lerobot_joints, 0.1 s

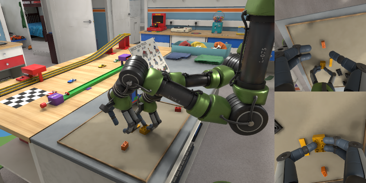R joints -59 24 69 -35 -73 -117, 425 235 26, 0 0 -100, -100 -1 0, 15, tips 0 -17 129, 12 15 131, -12 15 131. L joints 36 -8 125 23 -84 147, 403 401 119, 0 0 -100, 100 -3 0, 42, tips 0 30 130, 12 -29 131, -12 -29 131. Torso joints 616. Base. Camera -46 802 533, 62 -67 -41, -74 -67 -3
{"right_j1.pos": -59.0, "right_j2.pos": 23.7, "right_j3.pos": 69.4, "right_j4.pos": -35.2, "right_j5.pos": -72.6, "right_j6.pos": -117.2, "right_grip.pos": 12, "right_thumb_x.pos": 0.0, "right_thumb_y.pos": -16.5, "right_thumb_z.pos": 129.4, "right_index_x.pos": 11.5, "right_index_y.pos": 15.1, "right_index_z.pos": 130.7, "right_middle_x.pos": -11.5, "right_middle_y.pos": 15.2, "right_middle_z.pos": 130.8, "left_j1.pos": 35.7, "left_j2.pos": -7.6, "left_j3.pos": 124.8, "left_j4.pos": 22.9, "left_j5.pos": -83.9, "left_j6.pos": 147.0, "left_grip.pos": 33, "left_thumb_x.pos": 0.0, "left_thumb_y.pos": 30.2, "left_thumb_z.pos": 129.6, "left_index_x.pos": 11.5, "left_index_y.pos": -29.0, "left_index_z.pos": 130.8, "left_middle_x.pos": -11.5, "left_middle_y.pos": -28.9, "left_middle_z.pos": 130.7, "t1.pos": 615.6, "forward.pos": 0.0, "left.pos": 0.0, "turn_left.pos": 0.0}

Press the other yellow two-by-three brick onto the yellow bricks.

{"right_j1.pos": -58.7, "right_j2.pos": 23.7, "right_j3.pos": 72.7, "right_j4.pos": -34.5, "right_j5.pos": -75.1, "right_j6.pos": -119.5, "right_grip.pos": 0, "right_thumb_x.pos": 0.0, "right_thumb_y.pos": -12.4, "right_thumb_z.pos": 127.3, "right_index_x.pos": 11.5, "right_index_y.pos": 12.1, "right_index_z.pos": 128.7, "right_middle_x.pos": -11.5, "right_middle_y.pos": 12.1, "right_middle_z.pos": 128.7, "left_j1.pos": 35.7, "left_j2.pos": -7.7, "left_j3.pos": 124.9, "left_j4.pos": 22.9, "left_j5.pos": -84.0, "left_j6.pos": 147.1, "left_grip.pos": 33, "left_thumb_x.pos": 0.0, "left_thumb_y.pos": 30.2, "left_thumb_z.pos": 129.5, "left_index_x.pos": 11.5, "left_index_y.pos": -29.1, "left_index_z.pos": 130.7, "left_middle_x.pos": -11.5, "left_middle_y.pos": -29.0, "left_middle_z.pos": 130.6, "t1.pos": 615.7, "forward.pos": 0.0, "left.pos": -0.1, "turn_left.pos": 0.0}
